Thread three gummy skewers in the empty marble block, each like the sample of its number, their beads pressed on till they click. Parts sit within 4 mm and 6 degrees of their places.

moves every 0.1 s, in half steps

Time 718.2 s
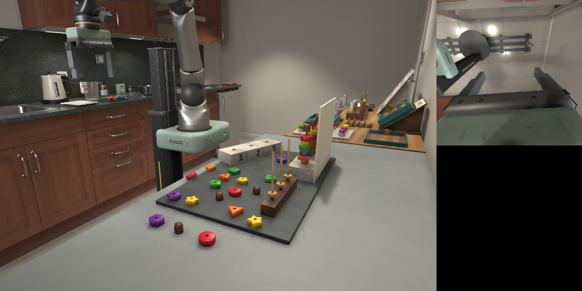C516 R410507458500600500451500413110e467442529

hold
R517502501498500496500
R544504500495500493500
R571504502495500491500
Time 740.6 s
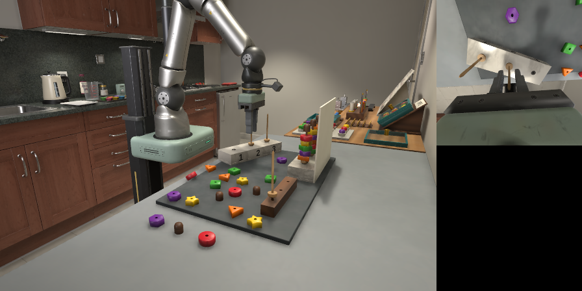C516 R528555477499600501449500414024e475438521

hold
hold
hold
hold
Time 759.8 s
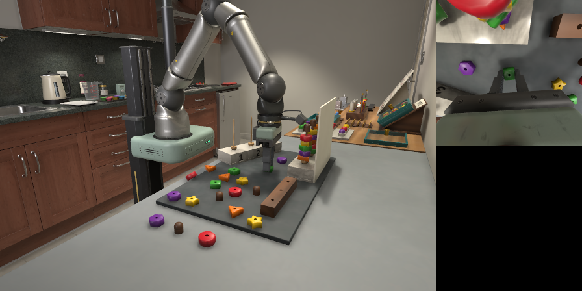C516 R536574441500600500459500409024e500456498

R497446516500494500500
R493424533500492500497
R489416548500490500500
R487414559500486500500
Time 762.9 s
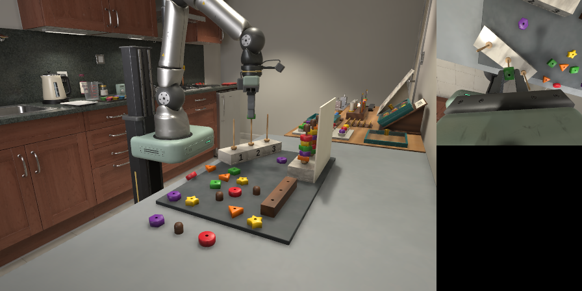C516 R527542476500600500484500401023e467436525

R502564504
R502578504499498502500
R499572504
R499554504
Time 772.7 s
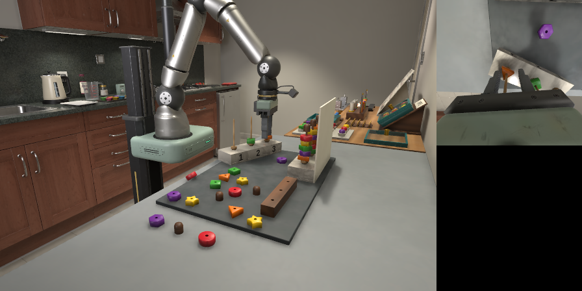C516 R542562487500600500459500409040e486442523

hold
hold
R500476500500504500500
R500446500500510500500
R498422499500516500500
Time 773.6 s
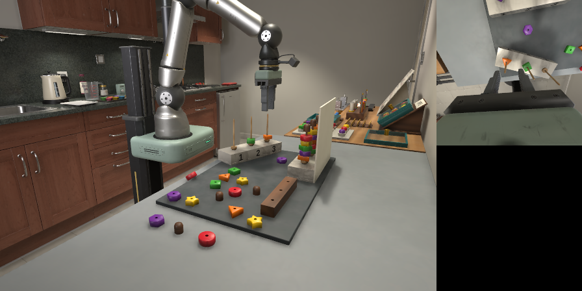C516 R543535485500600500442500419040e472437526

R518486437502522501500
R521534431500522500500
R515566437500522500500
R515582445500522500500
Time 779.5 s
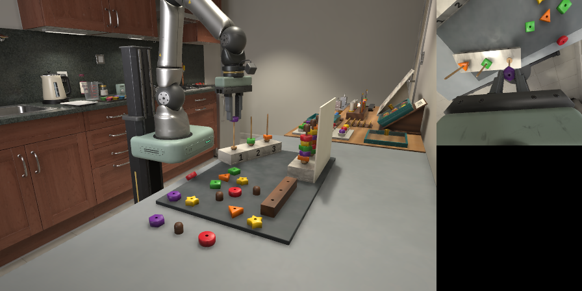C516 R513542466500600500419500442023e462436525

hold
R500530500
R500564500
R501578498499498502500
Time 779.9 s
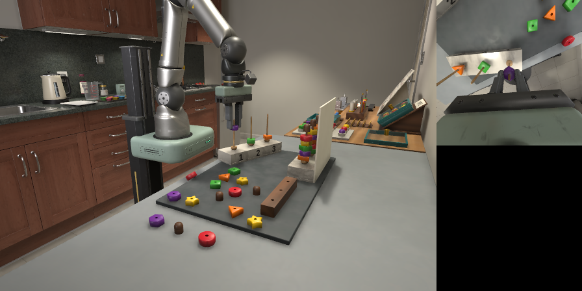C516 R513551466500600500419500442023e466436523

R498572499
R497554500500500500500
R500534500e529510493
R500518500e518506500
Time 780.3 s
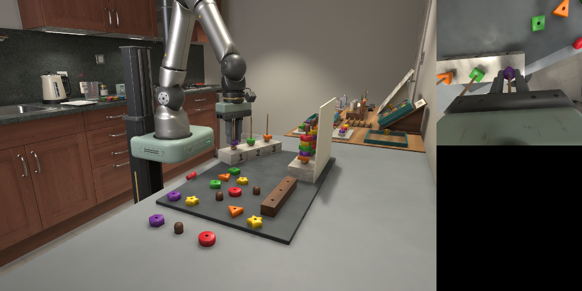C516 R512561466500600500419500441023e475439519

R500506500500500500516
R500500500
R500500500
hold
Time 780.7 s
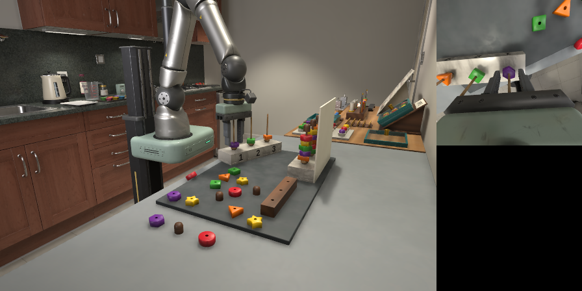C516 R512562466500600500419500441039e476439519

hold
hold
R500472500
R500442500
R498416496
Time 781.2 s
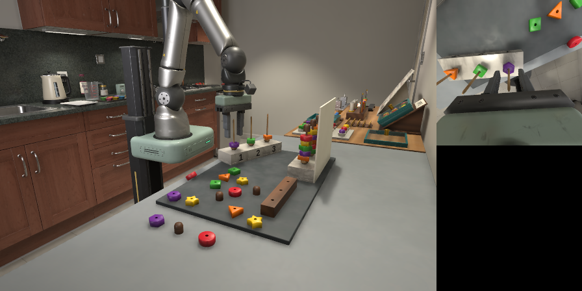C516 R512553466500600500419500441039e471438521

R498404490
R489400478500494500500
R480404465500490500500
R472422443502486501500
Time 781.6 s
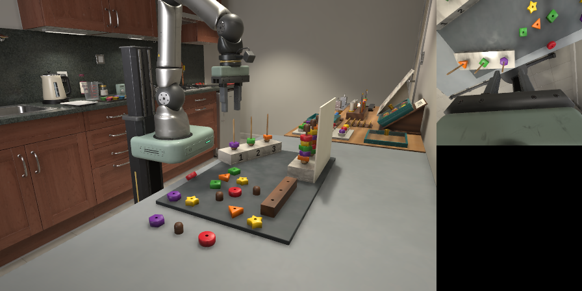C516 R509532460500600500422500437039e459435525

R463444425502482501500
R459470412500480500500
R453488406500480500500
R453504404499480502500
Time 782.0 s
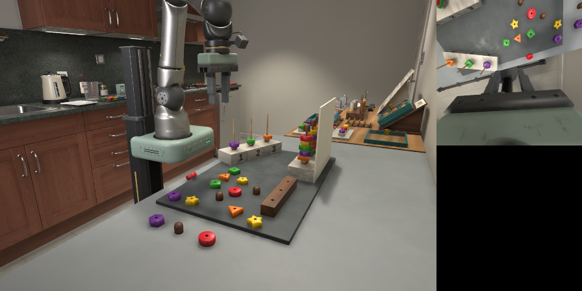C516 R500526440500600501432500426039e465437520

R454516405499480502500
R453524406498480499500
R454530408498480499500
R455536411500480500500
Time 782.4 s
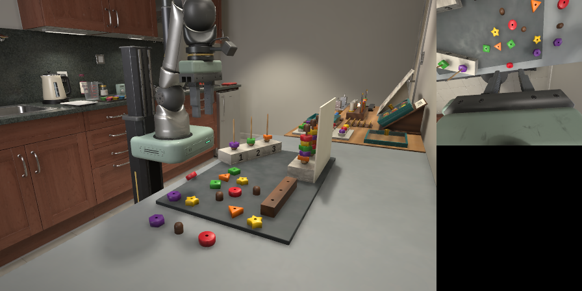C516 R490531420500600500444500417039e475442506

R456540412500480500500
R456544412497480500500
R458548413497480500500
R458552416500480500500e511550418
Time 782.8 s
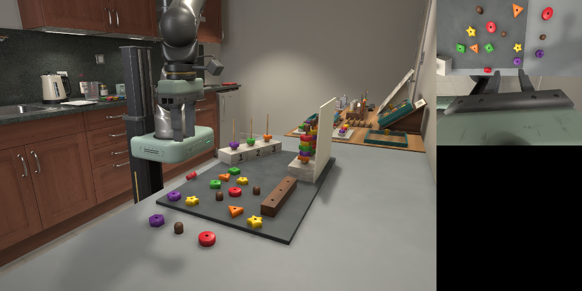C516 R480541401500600500458500409039e480451488

R460556420500480500500
R463560423497480500500
R463566425497480500500
R467574431498480499500
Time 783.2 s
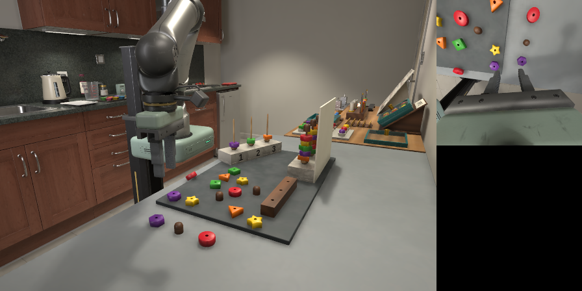C516 R472555384500600500473500404039e479464470

R473578441500480500500
R482566462500484500500
R491550480497488500500
R496530492497492500500
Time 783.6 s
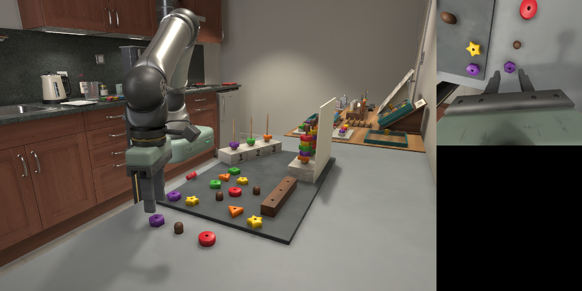C516 R468569376500600500484500401039e476474459

R498516499
R500506500
R502502501
hold
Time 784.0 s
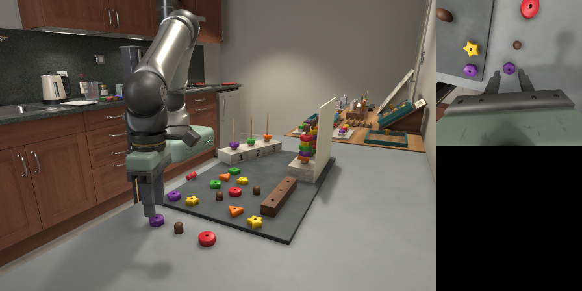C516 R468570376500600500484500401039e476475459

hold
hold
R500514500500498500500
R500530500500496500500
R501534498
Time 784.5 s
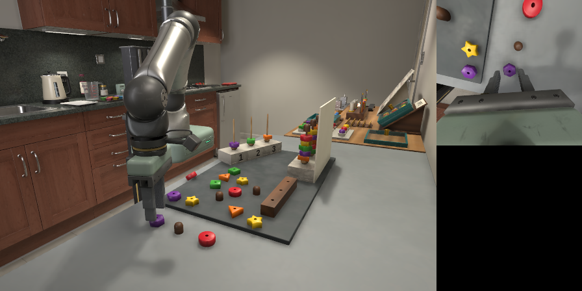C516 R468573376500600500486500401039e476477458

R501526498500500500497
R500516500500500500496
R500508500
R500502500500500500497
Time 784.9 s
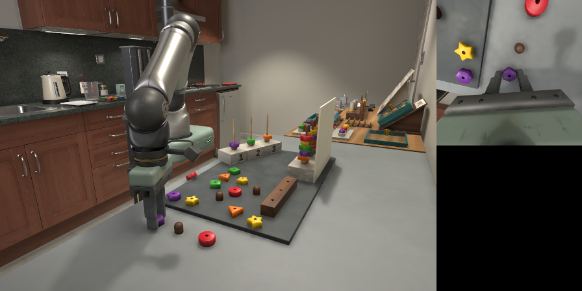C516 R468577376500600500486500401035e476478457

hold
R498500499500500500497
hold
R500500500500500500497
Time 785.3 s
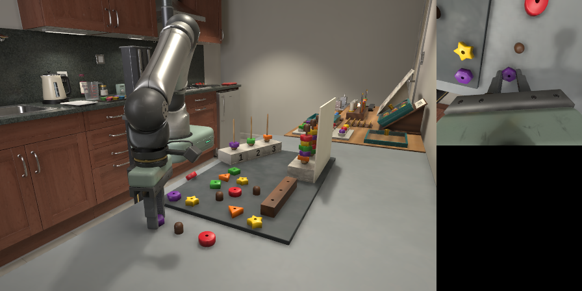C516 R468578376500600500486500401029e476479456

hold
hold
R500500500500500500497
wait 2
R500500500500500500497
hold
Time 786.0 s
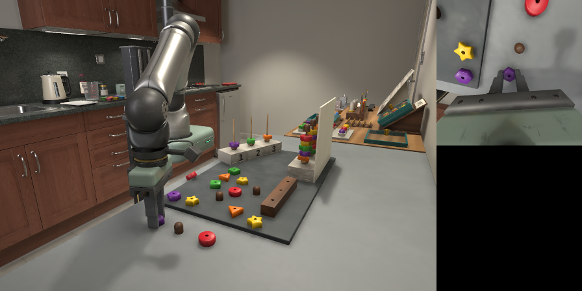C516 R468578376500600500486500401024e476479457

hold
R510478513e512482517
R521456531500498500500e518462535
R536446553500496500500
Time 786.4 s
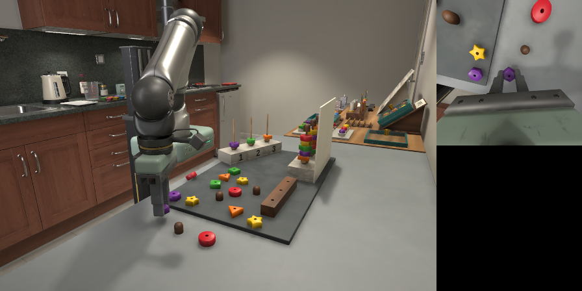C516 R471571381500600500487500401024e478474460

R546448570500496500500
R553450580500494500500
R555454584
R556458583502496501500
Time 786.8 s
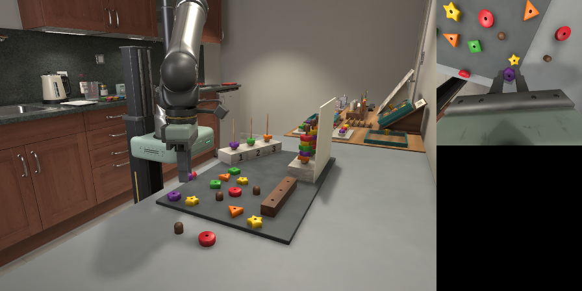C516 R483561398500600499490499400024e482460476

R558460584502494501500
R558462584501494498500
R558462584501494498500e503458575
R558464584
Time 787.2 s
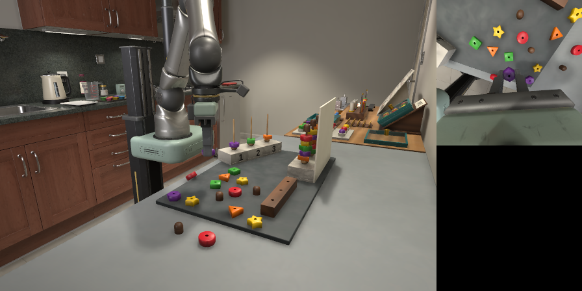C516 R496552417500600500495500400024e482449493

R559466585502496501500
R556466586502494501500
R558466584500494500500
R559466585501494498500
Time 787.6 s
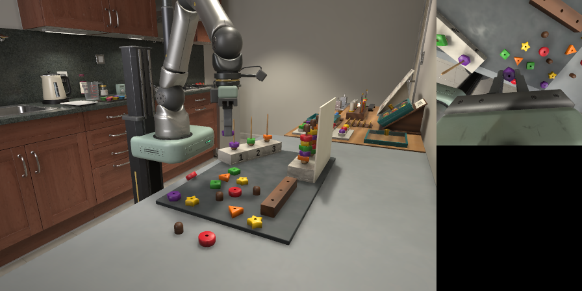C516 R508545436500600499499499400024e479442507

R558466587501494498500
R558468584500496500500
R559470585502496501500
R558468587502494501500
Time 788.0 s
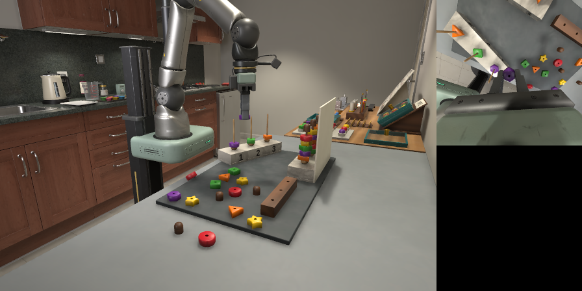C516 R521538455500600500503500400024e473438518

R558468587500494500500
R558470587501494498500
R559472585
R559470585500496500500
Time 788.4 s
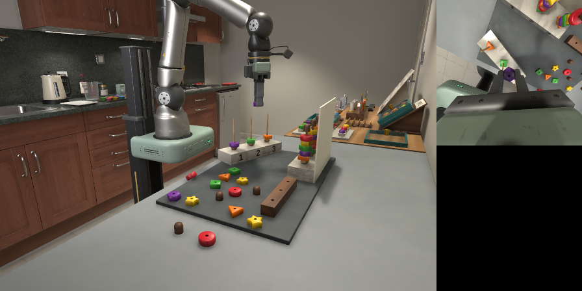C516 R534531474500600500506500400024e468437524

R556470583500494500500
R546478567503494500500
R533486545
R518492525500498500500
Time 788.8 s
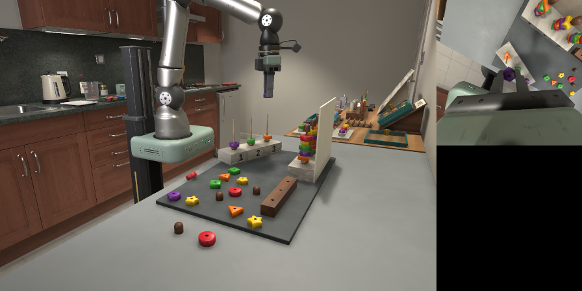C516 R543526487500600500510500400024e468436527

R508494512
R503498505
hold
hold
hold
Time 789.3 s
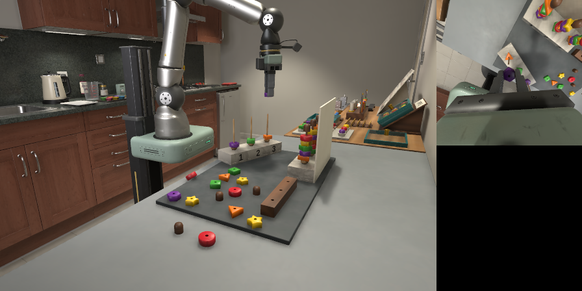C516 R544526488500600500510500401024e468436527

R499532502
R496562505
R497566503
R499550502
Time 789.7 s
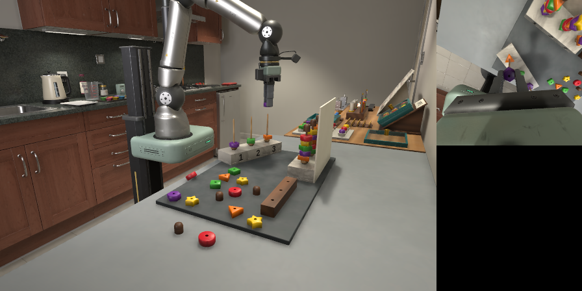C516 R543536489500600500510500400024e471437526

R500534500
R500522500
R500514500
R500506500
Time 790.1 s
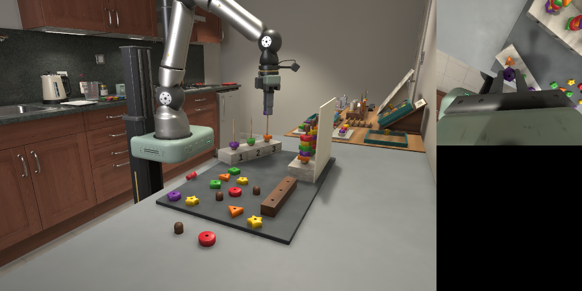C516 R543542489500600500510500401024e474438526

hold
hold
R500500500
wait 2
R498528499
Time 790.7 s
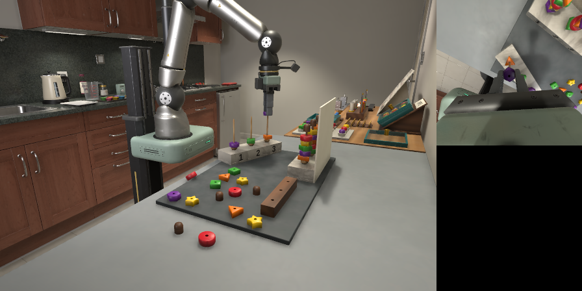C516 R543543489500600500510500401024e474438526

R498558496
R500568497
R498564499
R500548497e534512497
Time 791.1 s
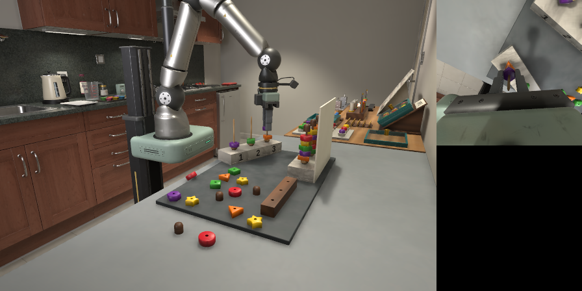C516 R543557488500600500510500401024e482440524

R500530497
R500514500
R498506499500500500515
R500502500
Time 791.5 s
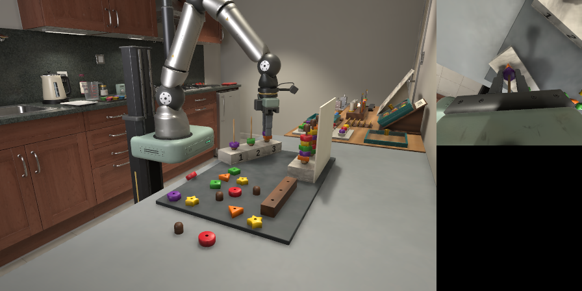C516 R543560488500600500510500401039e485441524

hold
hold
hold
hold
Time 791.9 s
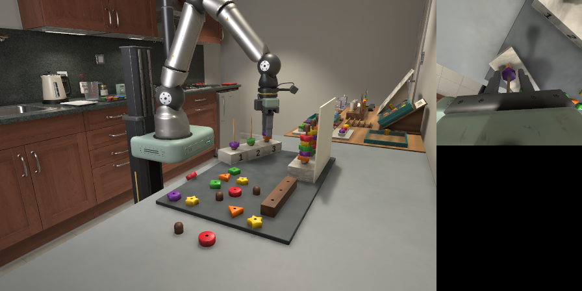C516 R543560488500600500510500401039e485441524

R500472500500502500500
R500444500500506500500
R498418496500510500500
R498406490502514501500
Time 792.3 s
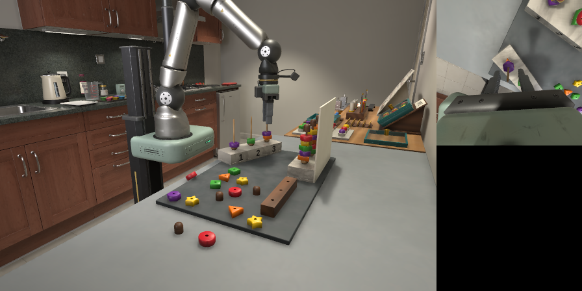C516 R543546487500600500504500400039e478439525

R491402480502514501500
R485408464500514500503
R477430440500516500500
R468458419500514500500
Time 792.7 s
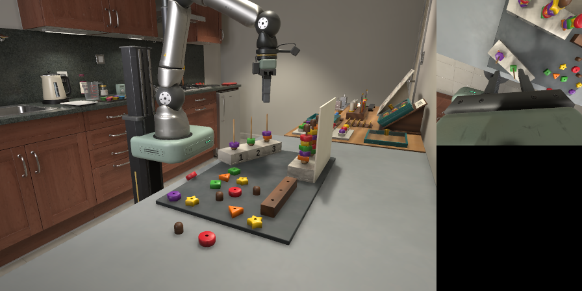C516 R539528477500600500493500400039e469437526

R464488408500514500500
R463510407500514500500
R464524405500516500500
R466534407499516502500
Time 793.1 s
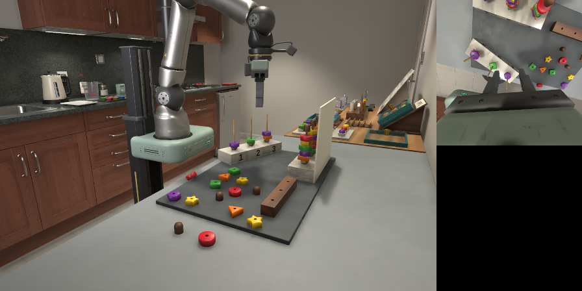C516 R531531457500600501481501402042e474438520

R465540411499514502500
R465544411500514500500
R465546414500514500500
R466550415498514499500
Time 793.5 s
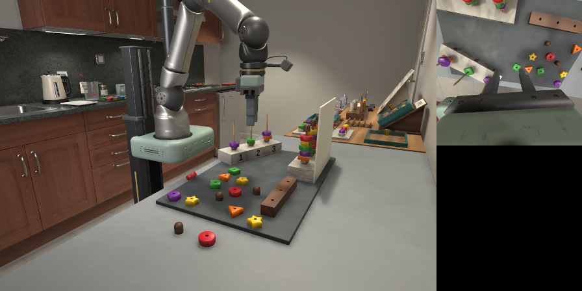C516 R523541437500600501471501404042e483443510

R468552416498516499500e542534446
R468554416500516500500
R471556419499514502500
R468558419497514500500
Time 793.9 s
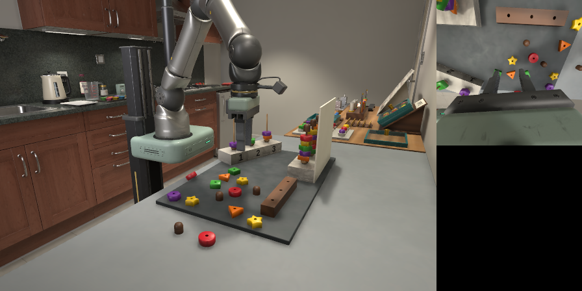C516 R516553419500600501460500408042e491451497

R469560422498514499500
R470560426500514500500
R478550442500514500500
R487538463498510499500
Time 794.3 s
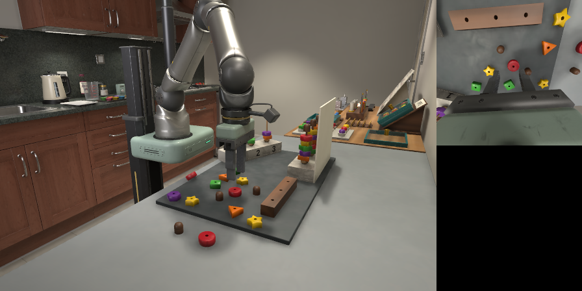C516 R510565405500600501451501413042e495462483

R493522481498506499500
R496512492
hold
hold
R502500501
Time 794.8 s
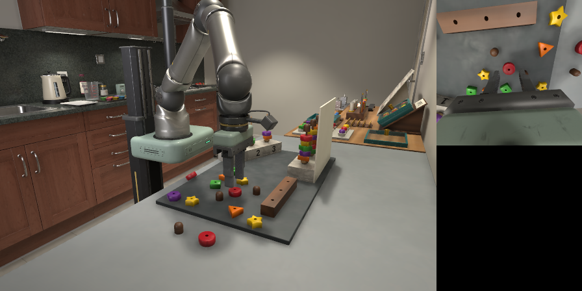C516 R510568403500600501449501414042e495464480

hold
hold
hold
R500516500499500502500
R500530500
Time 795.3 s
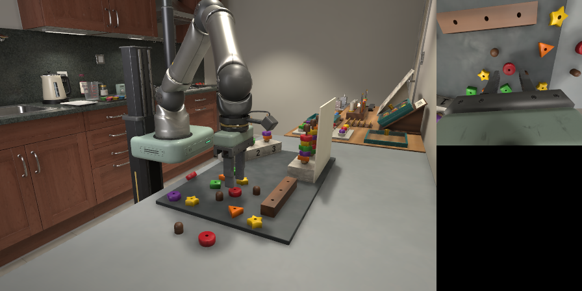C516 R510569403500600500449500414042e496465480

R500532500
R497526500500500500497
R500518500
R500510500
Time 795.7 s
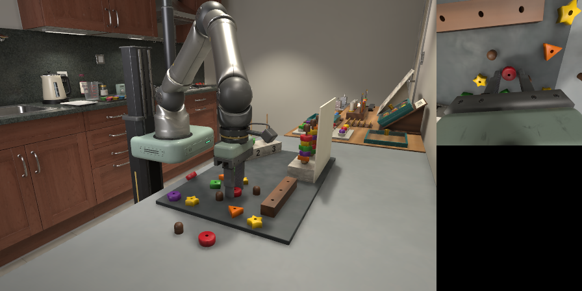C516 R510575403500600500449500414039e497467478

R500502500500500500497
hold
R501500498500500500497
R500500500
